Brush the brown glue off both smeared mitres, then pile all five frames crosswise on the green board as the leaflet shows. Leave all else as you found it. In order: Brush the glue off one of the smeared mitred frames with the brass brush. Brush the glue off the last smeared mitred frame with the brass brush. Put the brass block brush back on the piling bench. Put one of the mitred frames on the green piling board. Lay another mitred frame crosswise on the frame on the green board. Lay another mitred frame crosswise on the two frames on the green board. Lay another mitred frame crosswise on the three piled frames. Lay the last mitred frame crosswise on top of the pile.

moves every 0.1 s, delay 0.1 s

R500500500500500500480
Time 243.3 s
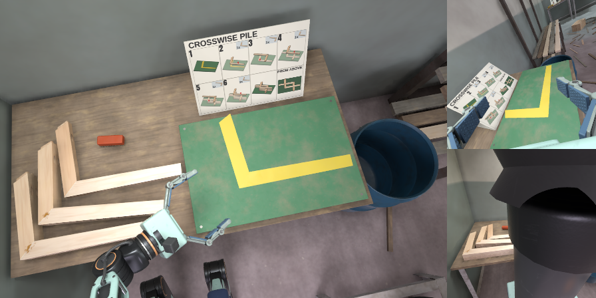C574 R494689278573531561556525421138e467608175

R497501502499498502500
R492504505496496504500
R487507509493494507500
R481509513490491509500
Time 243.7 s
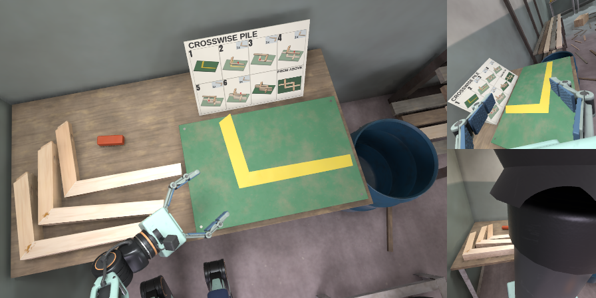C574 R491691280568539563559523422118e469608173

R477511515489489511500
R475512517488488512500
R473513518487487511500
R472513518487487510500
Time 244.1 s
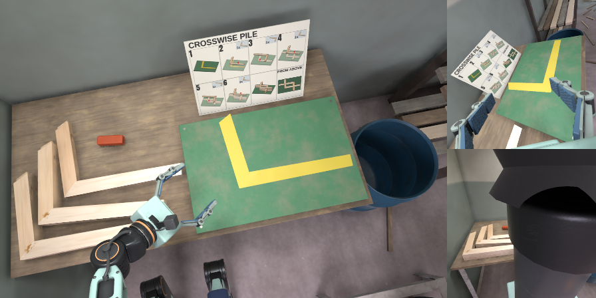C574 R479697288546562563569519431118e470609172

R470514519487487510500
R468515520487486509500
R463517523487485507500
R460519525488485505500
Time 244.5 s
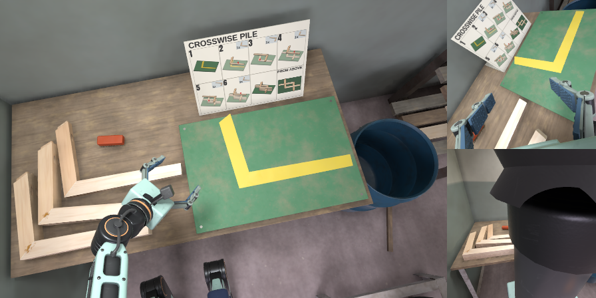C574 R464704298525579556581515443118e464609181

R458521526490485503500
R457522526493485501500
R456523525495486499500
R457523525498487498500
